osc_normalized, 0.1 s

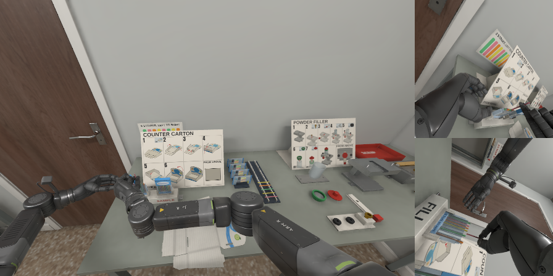R 532 212 982, 97 -11 -21, 14 98 13, 0, tips 15 38 125, 17 51 125, 6 43 69, -10 41 61, -21 40 55. L 566 317 931, -7 -98 -18, -99 5 14, 30, tips 15 -24 125, 21 -69 126, 4 -69 125, -12 -70 122, -27 -72 109. Base. Camera 91 -13 1438, 83 -15 -54, -18 -98 1

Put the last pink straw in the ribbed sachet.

[-0.001, 0.001, -0.017, 0.000, 0.000, 0.000, 1.00, 0.000, 0.000, 0.000, 0.000, 0.000, 0.000, 0.000, 0.000, 0.000, 0.000, 0.000, 0.000, 0.000, 0.000, 0.000, 0.000, 0.000, 0.000, 0.000, 0.000, 0.000, 0.39, 0.000, 0.000, 0.000, 0.000, 0.000, 0.000, 0.000, 0.000, 0.000, 0.000, 0.000, 0.000, 0.000, 0.000, 0.000, 0.000, 0.000, 0.000]
